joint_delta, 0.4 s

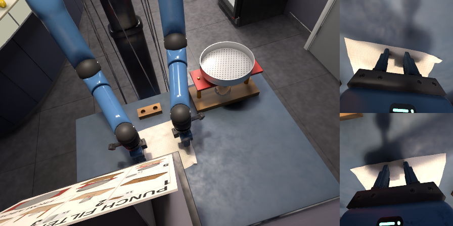R joints -16 12 71 0 -83 -76, 486 -97 13, 0 0 -100, -100 -4 0, 40. L joints -14 10 73 0 -84 -74, 479 113 13, 0 0 -100, 100 4 0, 40. Torso joints 813. Base. Camera 872 53 886, -54 3 -84, 27 95 -13

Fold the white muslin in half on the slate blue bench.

R501500495499506499490 L500500496502503499490 T499
